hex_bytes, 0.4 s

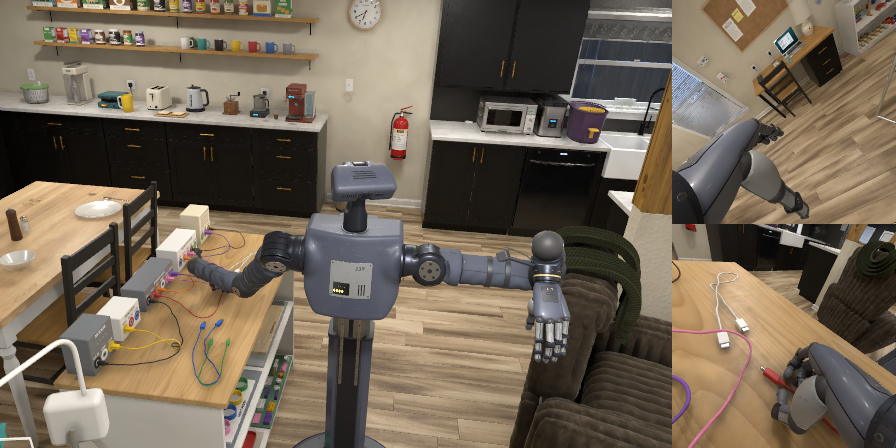R -444 1196 1894, -12 93 34, 94 0 35, 8, tips 18 31 106, 18 64 108, 6 44 74, -10 40 66, -22 39 59. L 487 725 971, 0 100 0, 11 0 99, 96, tips 15 12 123, 21 -106 124, 4 -106 125, -13 -107 122, -28 -104 102. Base. Camera 1198, 2 42 91, 100 -4 0

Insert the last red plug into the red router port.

7FE80183F800800800E9F800800800800800800800800800800800800800800800800800800800800800000800800800800800800800800800800800800800800800800800800
